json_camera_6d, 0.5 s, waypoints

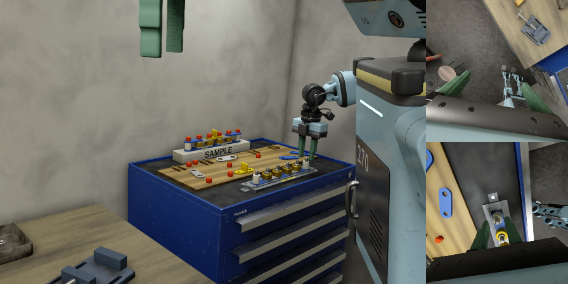R 318 45 1430, -6 96 26, 66 23 -71, 33. L -56 -113 484, -5 96 26, 11 -25 96, 110. Base. Camera 1418, 6 -96 -26
{"right": {"position": [0.318, 0.045, 1.430], "rotation": [0.746, -0.132, 0.653, 0.664, 0.233, -0.711], "gripper": 0.033}, "left": {"position": [-0.056, -0.113, 0.484], "rotation": [-0.993, -0.080, 0.092, 0.109, -0.251, 0.962], "gripper": 0.110}, "base": [0.000, 0.000, 0.000]}

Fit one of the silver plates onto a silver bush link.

{"right": {"position": [0.232, 0.011, 1.441], "rotation": [0.794, -0.144, 0.590, 0.605, 0.267, -0.750], "gripper": 0.042}, "left": {"position": [-0.056, -0.113, 0.484], "rotation": [-0.993, -0.079, 0.092, 0.109, -0.251, 0.962], "gripper": 0.110}, "base": [0.000, 0.000, 0.000]}
